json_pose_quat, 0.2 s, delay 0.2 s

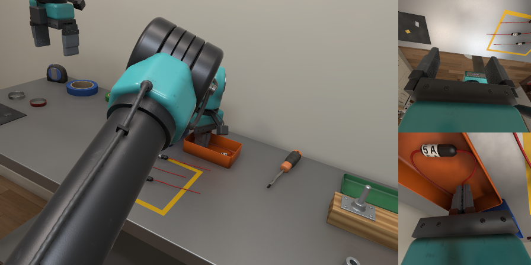R 790 -24 21, 1 0 -100, -90 43 -1, 2. L 607 330 253, 0 0 -100, 0 -100 0, 94. Camera 106 -329 467, 79 37 -48, 48 -87 12
{"right": {"position": [0.790, -0.024, 0.021], "rotation": [0.001, -0.534, 0.845, -0.003], "gripper": 0.002}, "left": {"position": [0.607, 0.330, 0.253], "rotation": [0.000, 1.000, 0.000, 0.000], "gripper": 0.094}}

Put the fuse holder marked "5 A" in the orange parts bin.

{"right": {"position": [0.787, -0.025, 0.021], "rotation": [0.001, -0.535, 0.845, -0.003], "gripper": 0.016}}
